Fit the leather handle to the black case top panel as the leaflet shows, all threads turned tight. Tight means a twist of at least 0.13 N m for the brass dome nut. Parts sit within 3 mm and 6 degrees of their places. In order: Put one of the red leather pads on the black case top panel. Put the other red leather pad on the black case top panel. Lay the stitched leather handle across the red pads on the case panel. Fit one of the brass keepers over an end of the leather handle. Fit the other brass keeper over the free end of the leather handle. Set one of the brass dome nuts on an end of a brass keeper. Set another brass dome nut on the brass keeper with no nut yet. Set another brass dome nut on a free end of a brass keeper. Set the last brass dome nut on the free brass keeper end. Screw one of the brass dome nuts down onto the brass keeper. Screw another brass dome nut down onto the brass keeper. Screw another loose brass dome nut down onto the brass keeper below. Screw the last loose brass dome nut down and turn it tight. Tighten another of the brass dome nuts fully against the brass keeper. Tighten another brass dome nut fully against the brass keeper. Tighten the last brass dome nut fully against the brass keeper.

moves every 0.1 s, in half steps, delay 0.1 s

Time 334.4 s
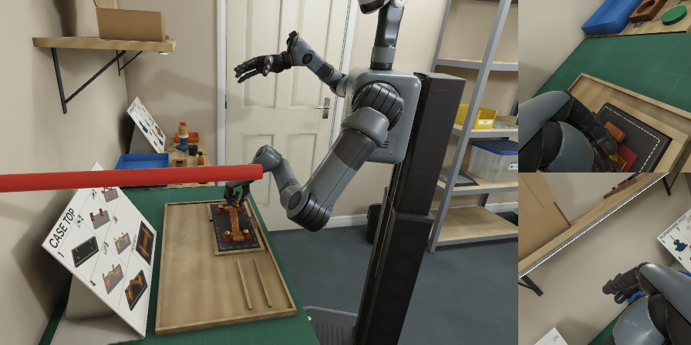C522 R495528545450540423417506556096t517487622i529606623m506607625r482607621e597544626 L486641517500600499594500466006t517465623i524443624m506442624r487460564e533591419

L498508496500606497500
L498508496500604497500
L497508494500598497500e425396487
L496508496500590497500
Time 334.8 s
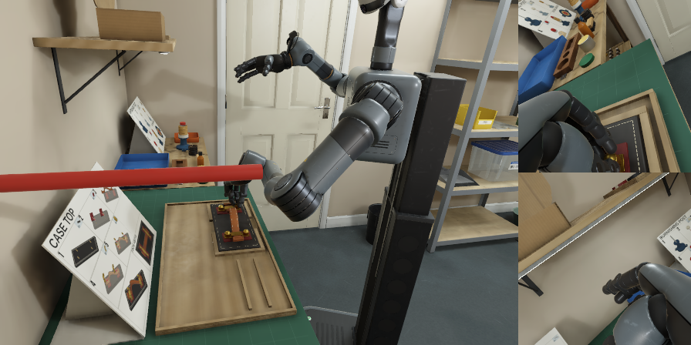C522 R495528545450540423417506556096t517487622i529606623m506607625r482607621e597544626 L487640517499600499542499409007t517465623i524443624m506442624r487460563e519571411

L494508495500582497500
L493508493500576497500
L493508496500576497500e465472549
L494506497499580499500
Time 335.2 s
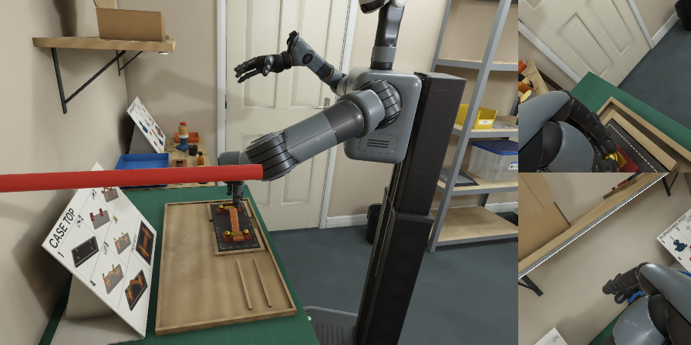C522 R496528545450540423417506556096t517487622i529606623m506607625r482607621e597544626 L487640517499600499482499402006t518465623i524442625m506442624r487460563e507556419

L494506497500590497500
L494506500500600497500
L494506500500604497500t498493498r500499499
L496504502499606499500t497494499i500505499e488502607
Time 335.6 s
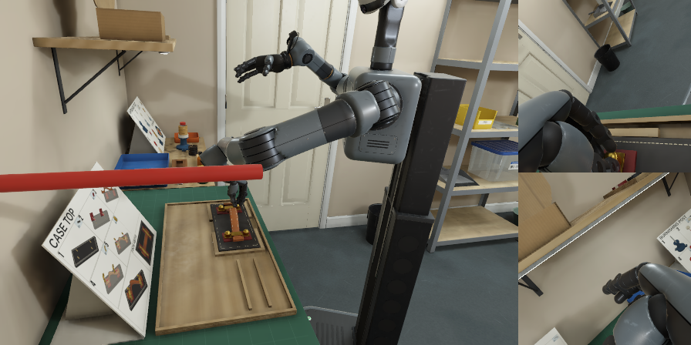C522 R495528545450540423417506556096t517487622i529606623m506607625r482607621e597544626 L486641517500600500423500436006t518464623i525441625m506441625r487460563e504560436

L496504502500606500500
L496504502500604500500
L497504500499590499500e506492585
L499504501499568499500
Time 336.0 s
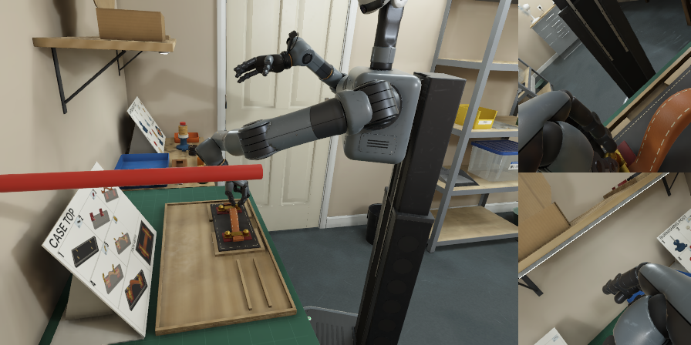C522 R495528545450540423417506556096t517487622i529606623m506607625r482607621e597544626 L486641517500600500400500509006t516463624i525442625m506441625r487459562e504559456

L499504501499540501500t500494497m500506497r500500499
L499504501499516501500t500495498m500506498
hold
hold
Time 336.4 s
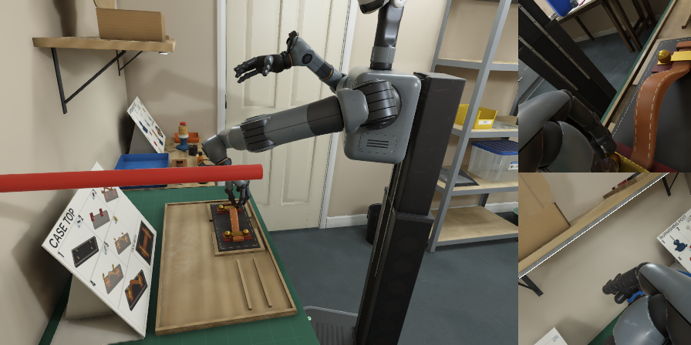C522 R495528545450540423417506556096t517487622i529606624m506607625r482607621e597544626 L486641517500600500406500533006t516464623i524442625m506441625r487459561e504558460

L497498500500496500500t500496499i500504499m500505498r500500501
L497494500500490500500t500498499i500501499m500502499r500500501
L497496500500470500500t500501500i500499500m500499500r500500499
L499500499501446501500t500503501r500500499
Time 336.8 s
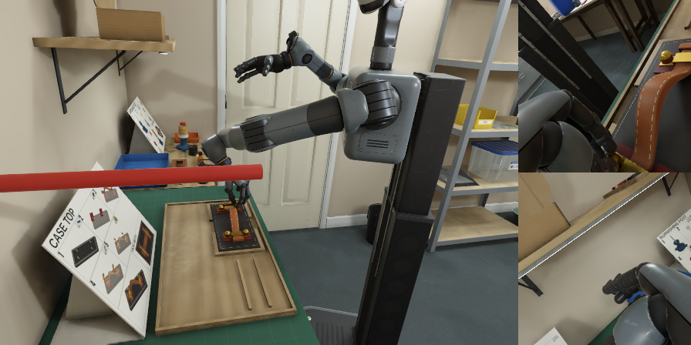C522 R495528545450540423417506556096t517487622i529606623m506607625r482607621e597544626 L486640517500600499404500527004t516462622i524443625m506441625r487459562e504558458

L499502499501422501500t500504501i500497501m500498500e493502431
L501504499501404501500t500504500i500496500m500497499
L501502499501396501500t500502500m500497500
L501502499500394500500i500497500e510496395
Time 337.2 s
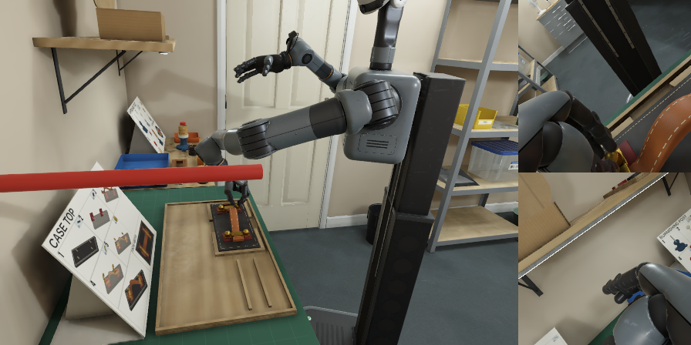C522 R495528545451540423417506556096t517487622i529606623m506607625r482607621e597544626 L486640517499600499406499465011t516466623i525439625m506438625r487459560e503559440

L501502499500394500500i500498500
L501502499501396501500
L501502499503406503500
L503502497501416501500i500501500
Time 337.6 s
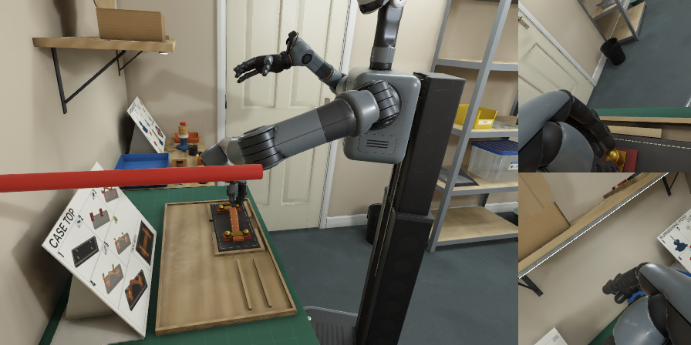C522 R495528545451540423417506556096t517487622i529606623m506607625r482607621e597544626 L486640517500600498459498409014t516467623i525437625m506437625r487459560e506556421

L503500500501424501500e531522449
L503500503501430501500i500502500
L504502501501428501500
L504500501502422504500i500499500r500500501
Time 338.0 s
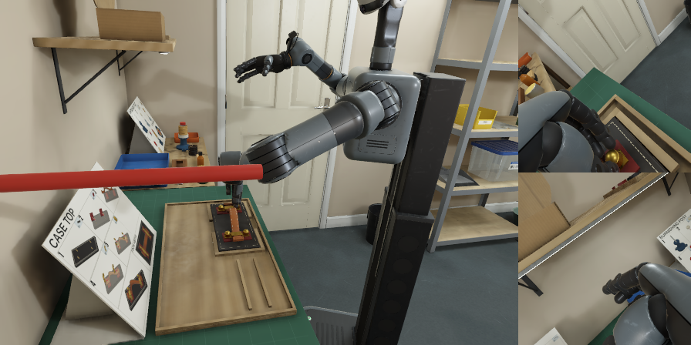C522 R495528545451540423417506556096t517487622i529606623m506607625r482607621e597544626 L486640517501600499515499401013t516467623i525438625m506437625r487459560e514564412

L503500503502412504500t501501500i500499500m500501500r500501503
L500500503499400504500m500501499r500501504
L500500503499394504500i500501499r500501504
L500500503499394504500r500500503
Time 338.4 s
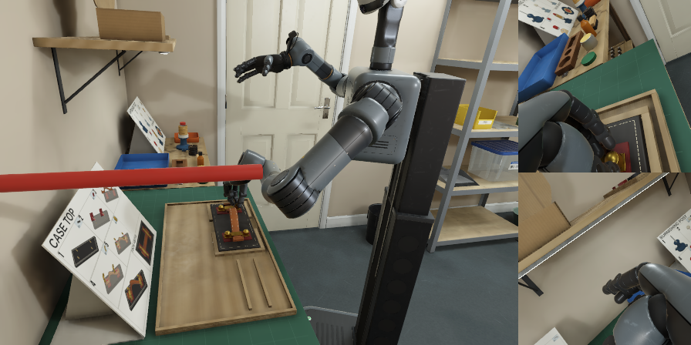C522 R495528545451540423417506556096t517487622i529606623m506607625r482607621e597544626 L486640517501600500575499434014t517468623i525437625m506438625r487460564e529585415

L500500500497394503500i500501500
L501500501497394503500r500500501e538558598
L501498501497406503500
L501498501497426503500
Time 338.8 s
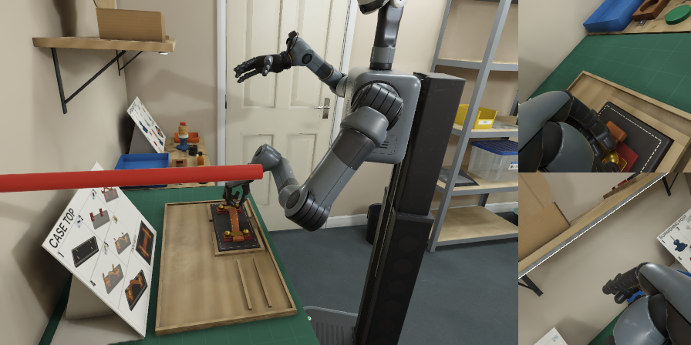C522 R495528545451540423417506556096t517487622i529606623m506607625r482607621e597544626 L486640517501600501600499507013t517468623i525438625m506438624r487460566e538598433

L501500501497452503500
hold
L501500499497496500500
L501500499
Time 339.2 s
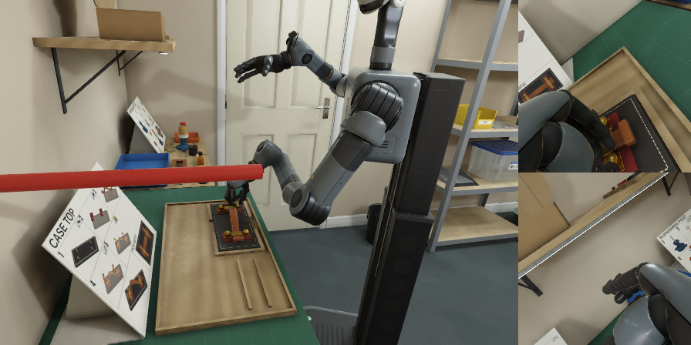C522 R495528546450540423417506556096t517487622i529606623m506607625r482607621e597544626 L486640517500600500594500535013t517468623i525438625m506438624r487460566e540600440

Li500501500
L501502501500504500500t500496500i499505500m500505500
L500506500500508500500
L499508499500522500500t500496500i499506500m500505500e489492474
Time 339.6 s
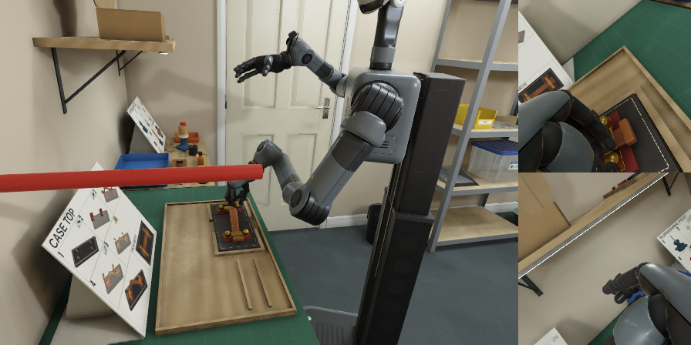C522 R495528545451540423417506556096t517487622i529606623m506607625r482607621e597544626 L487640517500600500594500533009t517466623i525441625m506440625r487460566e540600440

L500506497501542499500t500501500i500502500m500501500e483484451
L500504497500568497500t501494498i500503499m500502499r500500499
L500506497500590497500t500493498r500500498
L500506497500602497500t500492498i500504499m500503499r500500497e465446408
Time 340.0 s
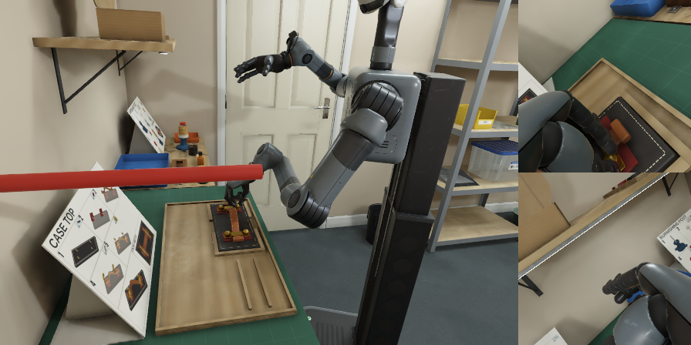C522 R495528545450540423417506556096t517487622i529606623m506607625r482607621e597544626 L486641517500600499600500494007t517466623i524443625m506442625r487460566e535595426

L501506496501604499500
L498506496501606499500r500499498
L498508496500606497500e436408454
L497508494500598497500e427398476
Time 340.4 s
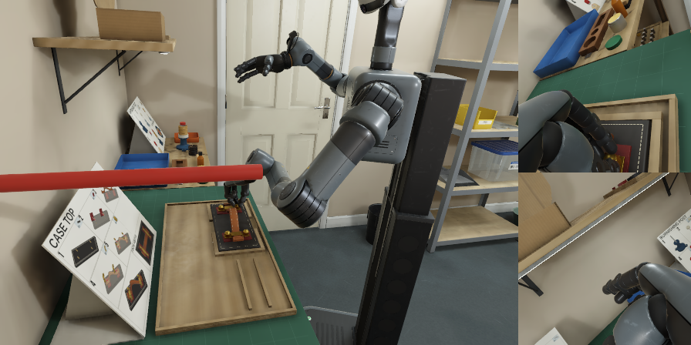C522 R495528545450540423417506556096t517487622i529606623m506607625r482607621e597544626 L487641517499600499566500425006t517465623i524443625m506442625r487459563e524578412

L494508495500588497500e429400500
L494508495500582497500e433404522
L493508493500576497500e441414538
L491508495499572499500e456442544
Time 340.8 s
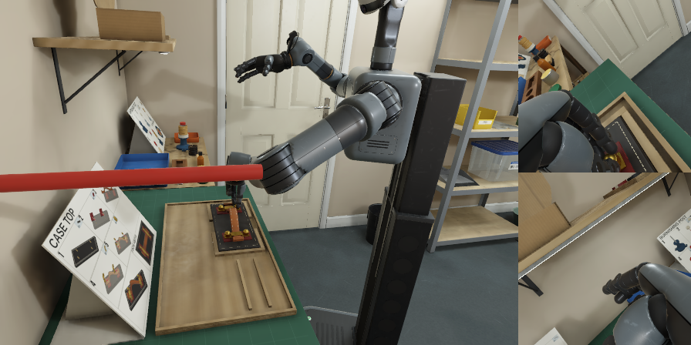C522 R496528545450540423417506556096t517487622i529606623m506607625r482607621e597544626 L487640517500600500505500400006t518465623i524443625m506442625r487459562e509557415

L493506496499574499500e472480548
L491506497499578499500
L493506499500590497500t498494498i500505498m500504498r500500499
L494506500500600497500
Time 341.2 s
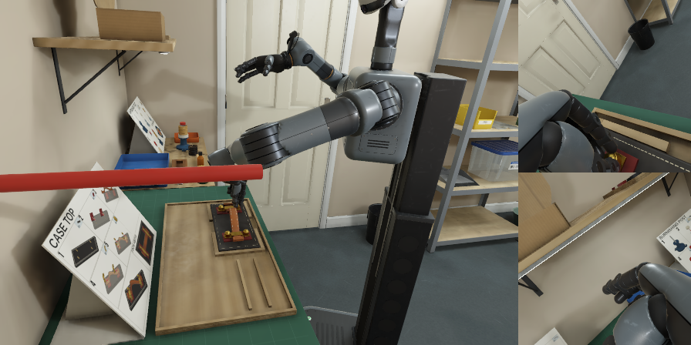C522 R496528545450540423417506556096t517487622i529606623m506607625r482607621e597544626 L487641517499600499449499414006t518464623i524442626m506441625r487459562e505557427

L493504502499604499500e485512601
L493504502500604500500
L494504503500606500500e497500609
L496502502499602499500
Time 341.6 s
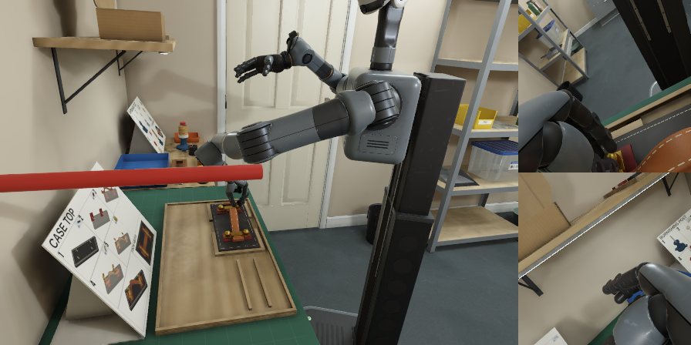C522 R495528545450540423417506556096t517487622i529606623m506607625r482607621e596544626 L486641517500600501403500474006t517464623i524442625m506441625r487459562e503558448

L497502503499586499500
L497502503499564501500
L497502503499536501500
hold
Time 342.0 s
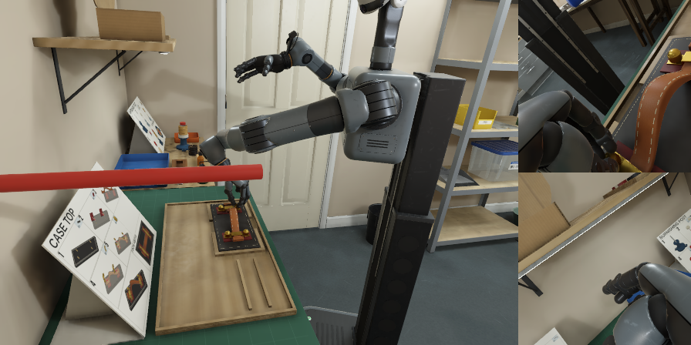C522 R495528545450540423417506556096t517487622i529606623m506607625r482607621e597544626 L486641517500600500405500531006t517464623i524442625m506441625r487459562e504558460

hold
hold
L499496501500498500500t500498499i500503499m500503499
L499492501500490500500t501500500i500501500m500501500e494490495
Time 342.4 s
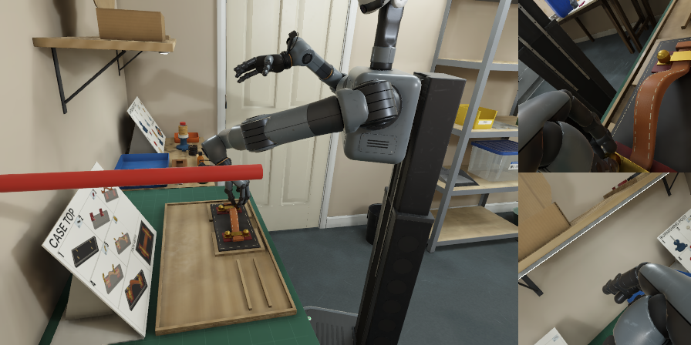C522 R495528545450540423417506556096t517487622i529606623m506607625r482607621e597544626 L486641517500600499406500533006t517464623i524442625m506441625r487459562e504558460

L499496501501468501500t500501500i500499500m500499500
L497500500501446501500t500503500i500497500m500498500
L499502499500422500500t500504500i500496500m500497500
L501502499500404500500t500502500e497502412
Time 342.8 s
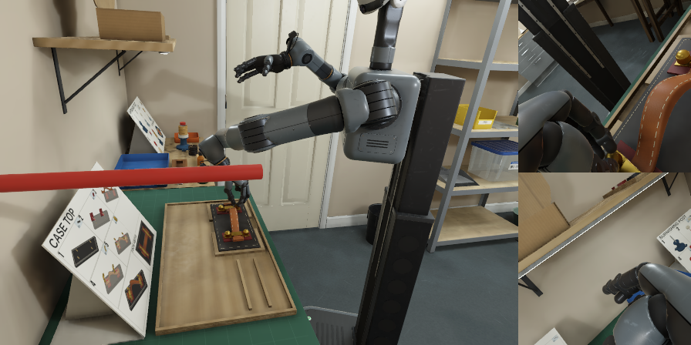C522 R495528546450540423417506556096t517487622i529606623m506607625r482607621e597544626 L486640518500600500400500503008t517465623i525441625m506439625r487459562e503558451

L501502499501396501500i500497500
L501502499501394501500
L501500499501394501500i500499500e512486399
L500500497501398501500
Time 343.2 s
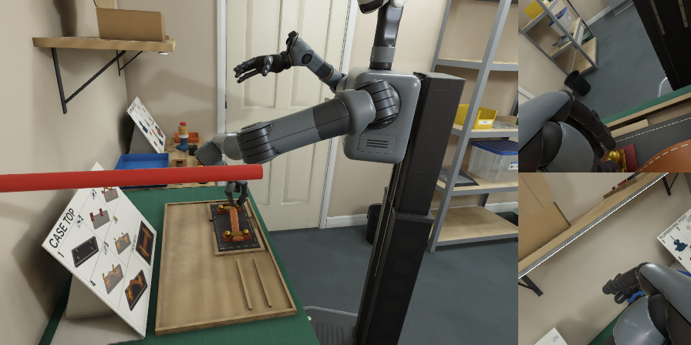C522 R495528545451540423417506556096t517487622i529606623m506607625r482607621e597544626 L486640517500600499428499431013t517466623i525438625m506437625r487459562e504557429

L500500497501408501500i500501500
L501502499501420501500
L503502500501428501500e526518451
L504500501501432501500i500502500
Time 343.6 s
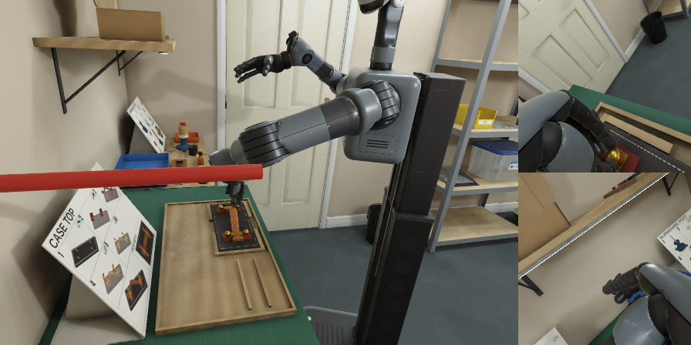C522 R495528545451540423417506556096t517487622i529606623m506607625r482607621e597544626 L486640517500600499487499401013t517466623i525437625m506437625r487459562e508555416

L504502501500428503500
L504500501500422503500
L503500503502412504500i500498500r500500501
L500500503500402506500t500501501r500500502
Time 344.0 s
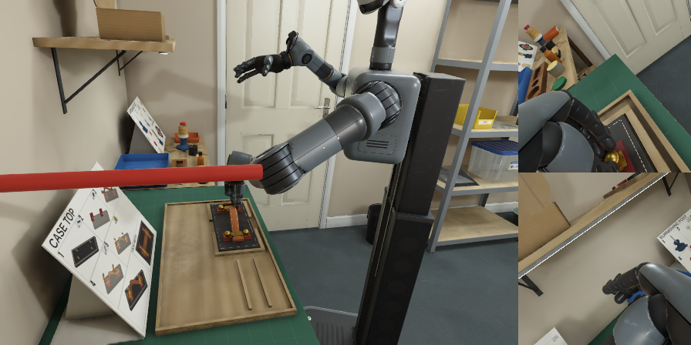C522 R495528545451540423417506556096t517487622i529606623m506607625r482607621e597544626 L486640517501600499543499410012t517466623i525439625m506437625r487459562e520572411

L500500503499396504500i500499500r500501503
L500500503499394504500m500501499r500501503
L499500501499392504500t500501500r500501503
L500498503497392503500i500501499r500500502e535560595
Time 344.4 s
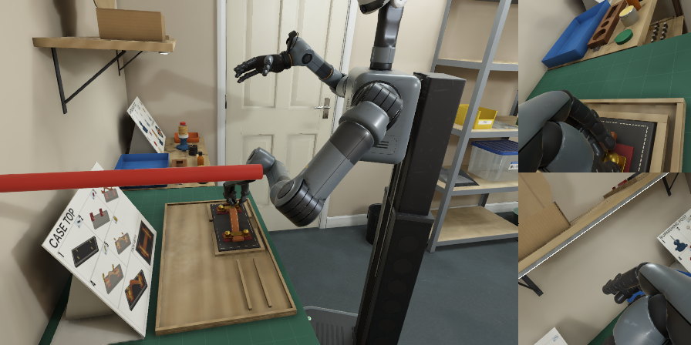C522 R495528545451540423417506556096t517487622i529606623m506607625r482607621e597544626 L486640517501600501594499466013t517467624i525437625m506438625r487460565e532592422

L503498503497404503500
L501498501497424503500
L501500501496450502500
hold
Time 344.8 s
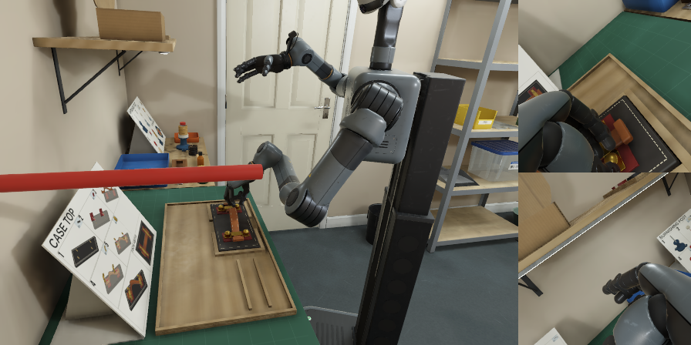C522 R495528546451540423417506556096t517487622i529606623m506607625r482607621e597544626 L486640517500600501595500530013t517468623i525438624m506438624r487460566e537599439

L501500499
L501498499500500500500
hold
L500504500500502500500t500495500i500504500m500505500
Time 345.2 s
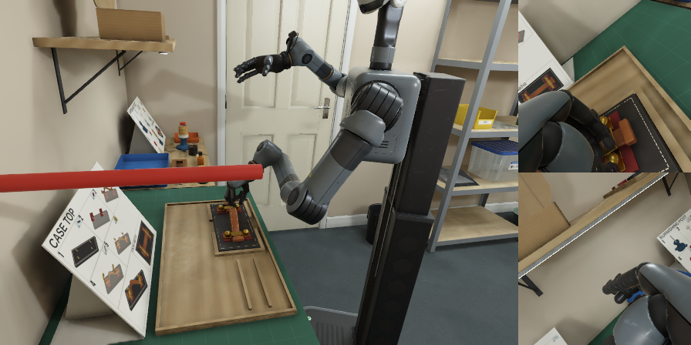C522 R495528545451540423417506556096t517487622i529606623m506607625r482607621e597544626 L486640517500600500594500535013t517468623i525438624m506438624r487460566e538599440

L500510500500508500500
L500512500500522500500t500495500i500504500m500505500
L501508499499540499500t500501500i500504500m500501500e483486457
L501508499499564499500t501496499i500501500m500502499e475474433
